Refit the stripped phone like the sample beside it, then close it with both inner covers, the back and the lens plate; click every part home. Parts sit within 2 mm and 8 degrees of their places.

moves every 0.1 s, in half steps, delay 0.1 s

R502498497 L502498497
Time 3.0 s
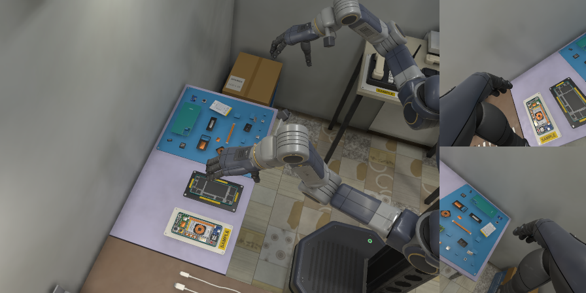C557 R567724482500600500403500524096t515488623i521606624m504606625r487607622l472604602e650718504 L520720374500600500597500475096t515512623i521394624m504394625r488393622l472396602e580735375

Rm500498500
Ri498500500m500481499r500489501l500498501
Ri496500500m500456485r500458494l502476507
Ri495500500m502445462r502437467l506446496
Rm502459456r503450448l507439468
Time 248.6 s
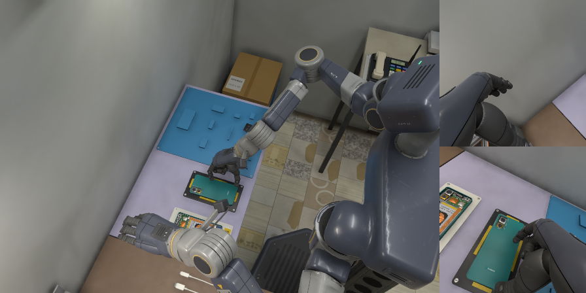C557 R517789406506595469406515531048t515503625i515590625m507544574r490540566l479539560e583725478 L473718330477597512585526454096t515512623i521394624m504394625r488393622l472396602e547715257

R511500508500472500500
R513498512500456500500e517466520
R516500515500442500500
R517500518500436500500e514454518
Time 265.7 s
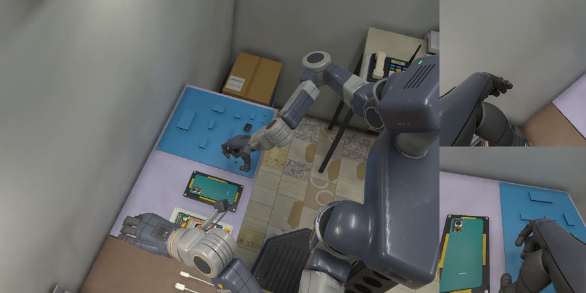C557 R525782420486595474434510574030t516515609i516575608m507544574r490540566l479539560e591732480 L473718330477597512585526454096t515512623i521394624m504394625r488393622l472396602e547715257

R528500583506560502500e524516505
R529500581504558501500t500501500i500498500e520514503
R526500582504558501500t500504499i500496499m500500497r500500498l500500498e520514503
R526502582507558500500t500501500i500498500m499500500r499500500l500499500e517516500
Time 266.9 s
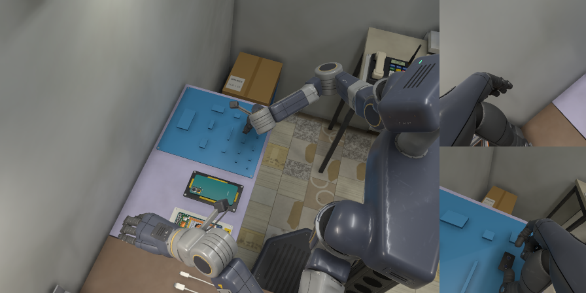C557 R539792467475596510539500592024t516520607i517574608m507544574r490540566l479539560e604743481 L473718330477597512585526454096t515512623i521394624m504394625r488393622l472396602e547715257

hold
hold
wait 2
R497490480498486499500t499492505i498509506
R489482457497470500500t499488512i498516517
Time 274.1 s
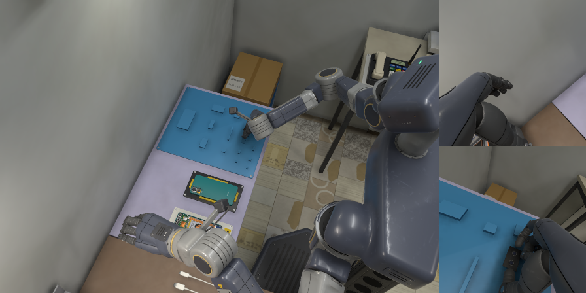C557 R539801468475596511540500592023t516520606i517573607m506544575r490540566l479539560e606747479 L473718330477597512585526454096t515512623i521394624m504394625r488393622l472396602e547715257

Rt500504500i500496501
Rt500501500i500498500
R503500500m500500499r500501499
R503500500t500502498i501497498m500500497r500500497l500500497e498494503
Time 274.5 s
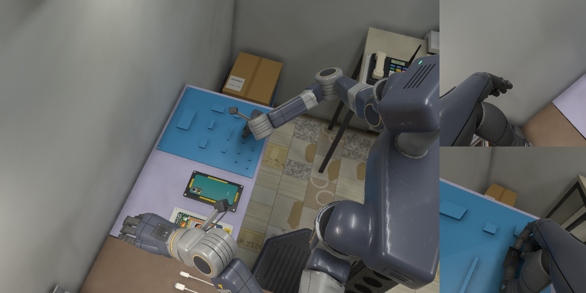C557 R539801468475596511540500592018t517523607i517570608m506544575r490540566l479539560e606747479 L473718330477597512585526454096t515512623i521394624m504394625r488393622l472396602e547715257

R503494500
R503486500t500504499i501495499m500500497r500500497
R502480501m500500497r500500497l500500498
R502476501m500500497r500500497l501500498
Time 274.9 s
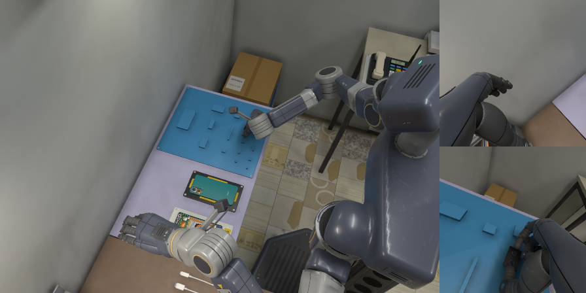C557 R539800468475596511540500592018t517523606i517570608m506544572r490540563l479539557e605746479 L473718330477597512585526454096t515512623i521394624m504394625r488393622l472396602e547715257

R503480500t500502499i500496498m500500497r500500497l500501498
R503488500m500500497r500501498
hold
Rr499501500
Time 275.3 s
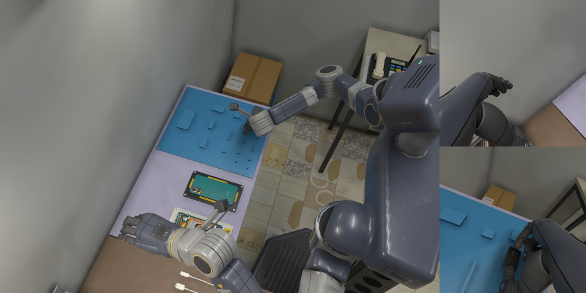C557 R539796468475596511540500592018t517523607i517570608m506544568r490540560l479540555e605745480 L473718330477597512585526454096t515512623i521394624m504394625r488393622l472396602e547715257

Rm500500501
hold
R500498497500498500500
R492494484500488500500
R479488467500474500500e480486503
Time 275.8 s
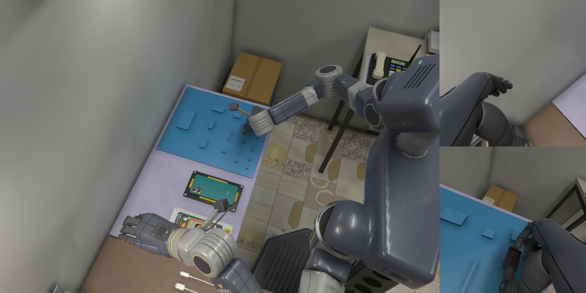C557 R539795468475596511540500592018t517523607i517570608m506544568r490541560l478540554e605745480 L473718330477597512585526454096t515512623i521394624m504394625r488393622l472396602e547715257

R463492445500458500500e467480501
R450498426500446500500e461480496
R443498413500436500500e457482491
R439498407499432502500e457478491
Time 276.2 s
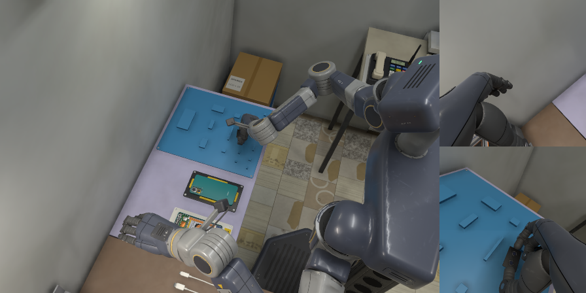C557 R529794453473596501504500600018t517523607i517570608m506544568r490541560l478540554e598741479 L473718330477597512585526454096t515512623i521394624m504394625r488393622l472396602e547715257

R438498406499430502500e456476489
R435500407500428500500e457476488
R435500407500428500500m500500499r500501500e458476486
R436498405499430502500t499503499i501495499r500501499l500500499e458474483
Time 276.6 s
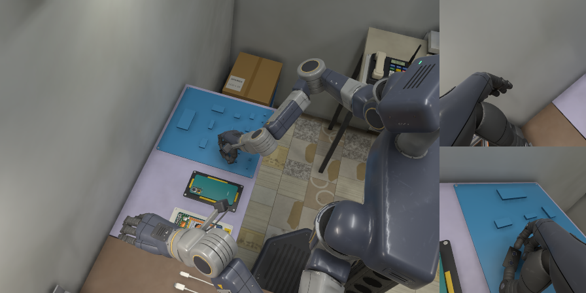C557 R516794434476596489458500591018t517523607i517570608m506544568r490541560l478540554e588737477 L473718330477597512585526454096t515512623i521394624m504394625r488393622l472396602e547715257

R435498407499430502500t499504499m500500498e457474481
R436498408497430500500i501495498r500501498l500501498e458474476
R442498417497438500500m500500498e461476476
R452498434499450502500e465482474
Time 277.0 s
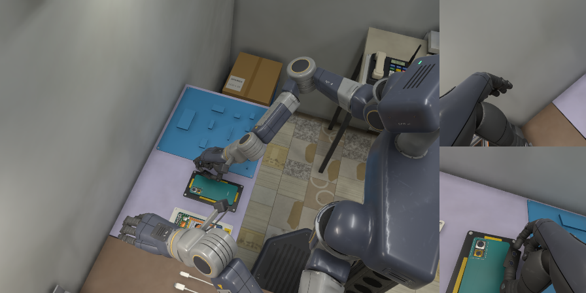C557 R501794410487596477414500551018t516523607i517569608m506544566r490542558l478541553e578731472 L473718330477597512585526454096t515512623i521394624m504394625r488393622l472396602e547715257

R467510453499464502500e476492479
R480520473499478502500
R491520488499490502500
R500516497
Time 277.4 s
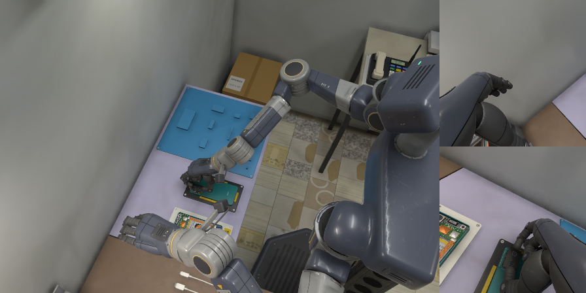C557 R494797401492596474404500529018t516523607i517569608m506544565r490542558l478541552e572728467 L473718330477597512585526454096t515512623i521394624m504394625r488393622l472396602e547715257

hold
hold
hold
R502502501500498500500
R502506501
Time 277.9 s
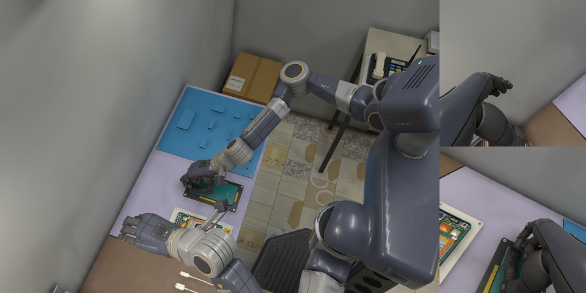C557 R494799401492596474404500529018t516523607i517569608m506544565r490542558l478541552e572730466 L473718330477597512585526454096t515512623i521394624m504394625r488393622l472396602e547715257

hold
Rt500503499i500496499
Rt500501500i500499500
Rt500499500i500501500
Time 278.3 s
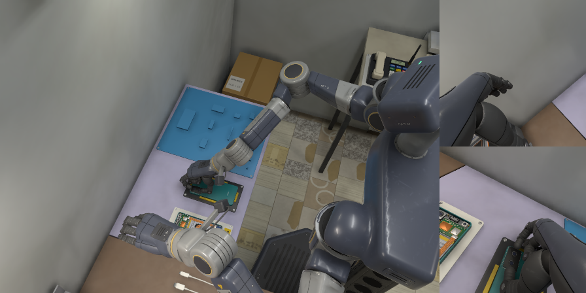C557 R494800401492596474404500528018t516523607i517570608m506544565r490542558l478541552e572730466 L473718330477597512585526454096t515512623i521394624m504394625r488393622l472396602e547715257

Rt500497500i500502500
Rt500496500i500503499
Ri500503500
Rm500500501r500500501l500500501
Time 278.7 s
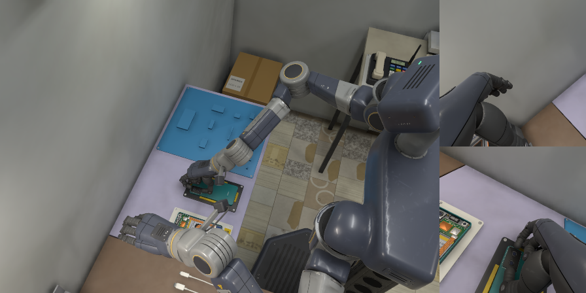C557 R494800401493596474404500528022t516521607i517571608m506544565r490542558l478541552e572730466 L473718330477597512585526454096t515512623i521394624m504394625r488393622l472396602e547715257

Rm500500503r500500502
Rl500500502
Rr500499502
Rt500501500m500500502
Rm500499504r500500502l500500502
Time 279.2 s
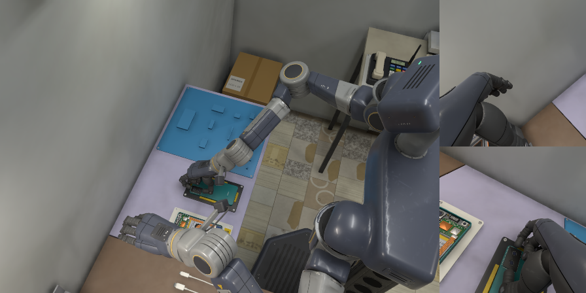C557 R494800401493596474404500528024t516519607i517573608m506544568r490541560l478541554e572730466 L473718330477597512585526454096t515512623i521394624m504394625r488393622l472396602e547715257

Rr500500502
R502492501m500500503r500500502
R506482499498500499500m500500503r500500502l500500501
R522472497496502492500r500500502l500500501
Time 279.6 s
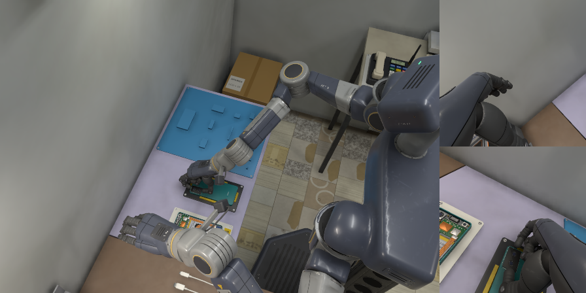C557 R494799401493596474404500528023t516520607i517573608m506543572r490541562l478541556e572730466 L473718330477597512585526454096t515512623i521394624m504394625r488393622l472396602e547715257

R539466491496504485500t500497500i499504500r500500502
R545464486494504481500t499490508i498512511l501500501e497472508
R544464485493502482500t499487515i498516518r500499502l501498502e497470508
R528476493496502489500t500488515i499512514l501498502
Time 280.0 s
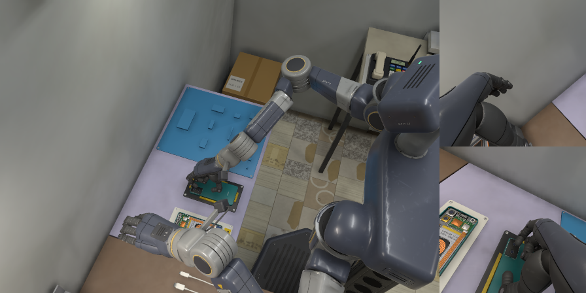C557 R502792398503595470405512530033t516514612i515582616m506543574r490541565l478541557e572726468 L473718330477597512585526454096t515512623i521394624m504394625r488393622l472396602e547715257

R511492498t502492509
Rt501497504
Rt500498501
R502502501t500499500
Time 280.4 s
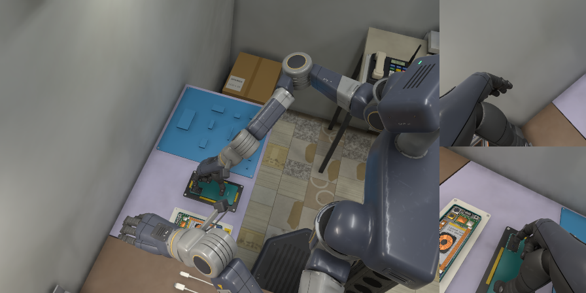C557 R504790397506595469406516531047t517504624i515590625m506543574r490540566l479539559e572723469 L473718330477597512585526454096t515512623i521394624m504394625r488393622l472396602e547715257

R503510500t498499500
R503520500
R503516500
R502510501
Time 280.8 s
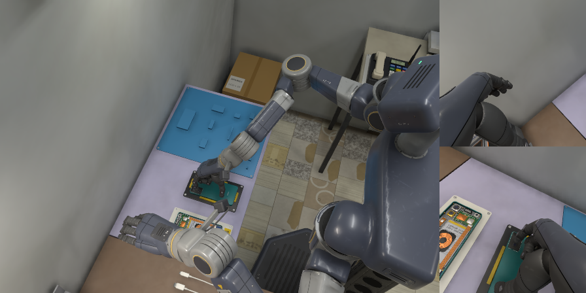C557 R504793397506595469406516531048t515503624i515590625m506543574r490540566l479539559e572725469 L473718330477597512585526454096t515512623i521394624m504394625r488393622l472396602e547715257

R504512501
R507520500
R510528500
R511532498
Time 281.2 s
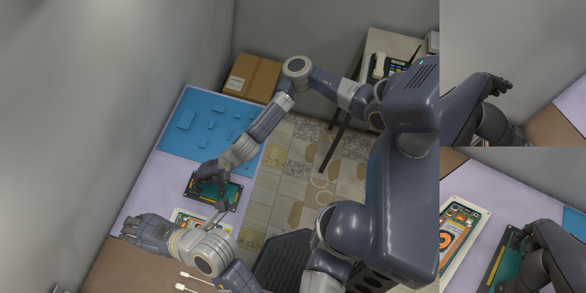C557 R504794397504595469406514531048t515503624i515589625m506543574r490540566l479539559e573726468 L473718330477597512585526454096t515512623i521394624m504394625r488393622l472396602e547715257

R510532500
Ri500501501
hold
hold
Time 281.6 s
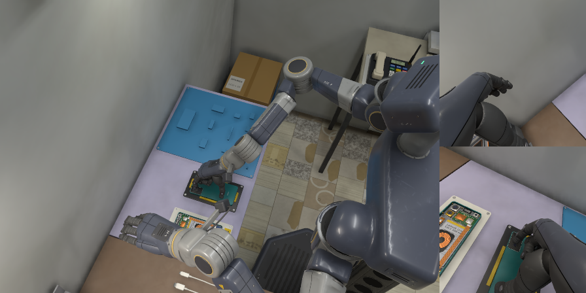C557 R504794397501595469405511531048t515503624i515589625m506543574r490540566l479539559e573728469 L473718330477597512585526454096t515512623i521394624m504394625r488393622l472396602e547715257

R506512499i499503500
R503498500e490482497
R500494500e490480497
R504490501t500496500i500507500e497490500
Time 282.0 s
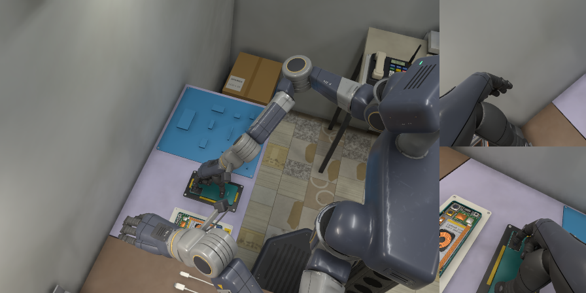C557 R504794397504595469406514531048t515503624i515590625m506543574r490540566l479539559e573726468 L473718330477597512585526454096t515512623i521394624m504394625r488393622l472396602e547715257

R518482506501498498500t500488500i500516498
R532474514500498503500t500486499i500514498
R549464524501500506500t500490498
R562452531503500510500i500501500
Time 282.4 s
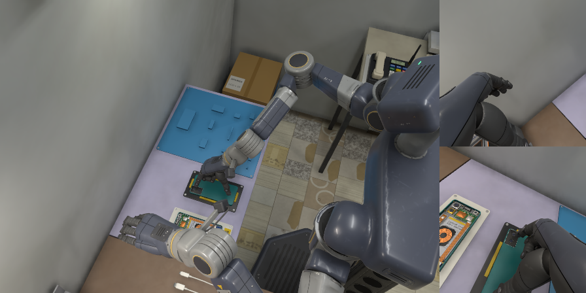C557 R509789399504595470406513530068t515491624i515606623m506543574r490540566l479539559e574724471 L473718330477597512585526454096t515512623i521394624m504394625r488393622l472396602e547715257

R571444535504500511500e553472549
R575442536503500510500e559468549
R572446534503500510500i501500500e559472541
R565452531504500508500e557474537
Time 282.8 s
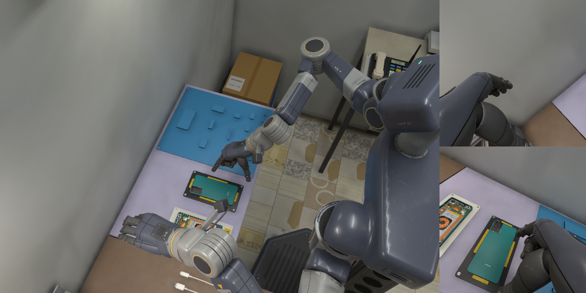C557 R524777407496596472405505531071t515488623i515606624m506543574r490540566l479539559e586719482 L473718330477597512585526454096t515512623i521394624m504394625r488393622l472396602e547715257

R549464524502500507500e545480523
R532476517
R516490509
R506498502
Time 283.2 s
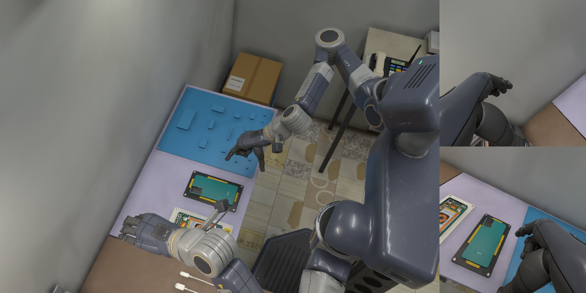C557 R533770412491596474405500531071t515488623i515606624m506543574r490540566l479539559e597714488 L473718330477597512585526454096t515512623i521394624m504394625r488393622l472396602e547715257

hold
hold
hold
hold
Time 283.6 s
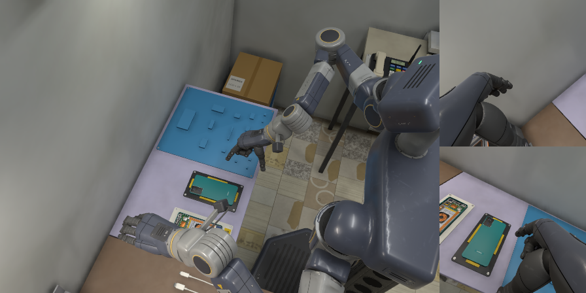C557 R533770412492596474405500531071t515488623i515606624m506543574r490540566l479539559e597714488 L473718330477597512585526454096t515512623i521394624m504394625r488393622l472396602e547715257

hold
hold
hold
hold
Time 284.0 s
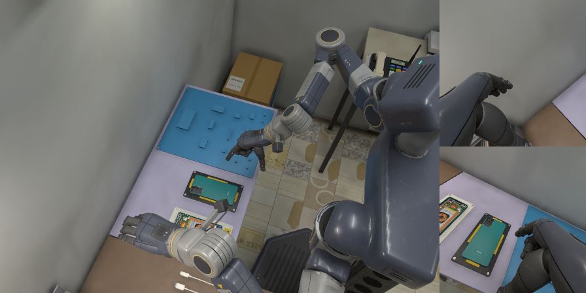C557 R533770412492596474405501531071t515488623i515606624m506543574r490540566l479539559e597714488 L473718330477597512585526454096t515512623i521394624m504394625r488393622l472396602e547715257

hold
hold
hold
hold
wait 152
done
